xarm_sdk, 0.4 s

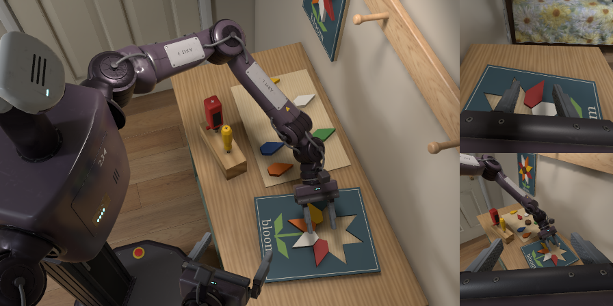R 424 -54 487, 14 91 -39, 99 -9 13, 110. L 583 191 116, 36 -74 -58, -90 -43 0, 52. Base. Camera 525 -348 1340, -17 49 -86, 96 26 -4
right.set_servo_cartesian([423.9, -53.5, 487.0, 160.9, -65.7, 102.1])
right.set_gripper_position(850)
left.set_servo_cartesian([583.4, 191.1, 116.2, -179.7, -54.9, -64.6])
left.set_gripper_position(405)
base.move(0.0, 0.0, 0.0)

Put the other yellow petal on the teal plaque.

right.set_servo_cartesian([423.5, -52.8, 487.2, 160.8, -65.6, 102.1])
left.set_servo_cartesian([544.7, 263.6, 166.0, -179.7, -54.8, -48.6])
left.set_gripper_position(430)
